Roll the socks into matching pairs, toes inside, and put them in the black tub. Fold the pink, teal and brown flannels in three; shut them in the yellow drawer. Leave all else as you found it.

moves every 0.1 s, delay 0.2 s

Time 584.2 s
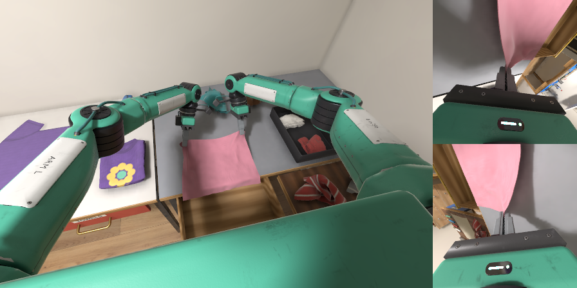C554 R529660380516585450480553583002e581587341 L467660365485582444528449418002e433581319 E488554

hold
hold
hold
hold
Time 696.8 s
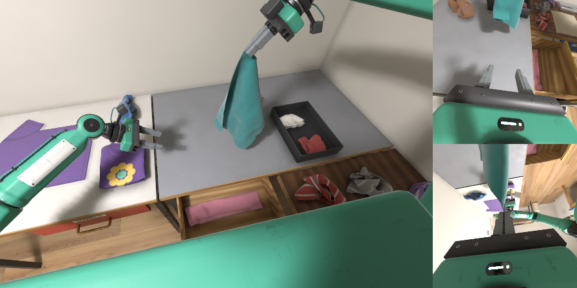C554 R521565374435574485524501403002e628526319 L450637354580557519524500403050e363608261 E488554

hold
hold
hold
hold
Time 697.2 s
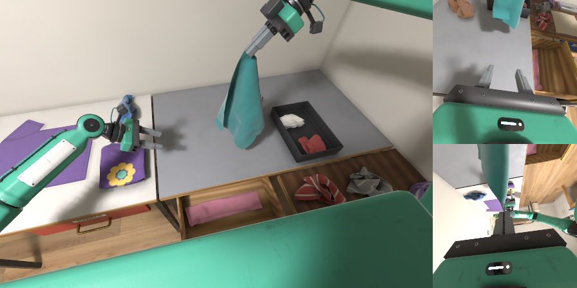C554 R522565374435574485524501403002e628526319 L450637354580557519524500403050e363608261 E488554

hold
hold
hold
hold
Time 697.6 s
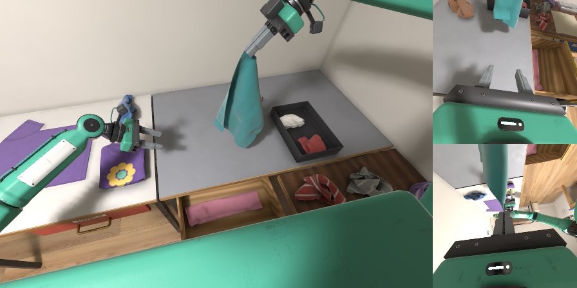C554 R522565374435574485524501403002e628526319 L450637354580557519524500403050e363608261 E488554

hold
hold
hold
hold
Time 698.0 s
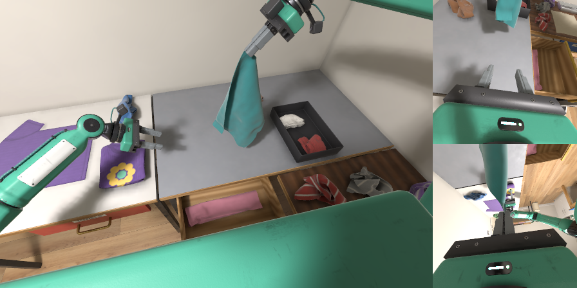C554 R522565374435574485524501403002e628526319 L450637354580557519524500403050e363608261 E488554

hold
hold
hold
hold
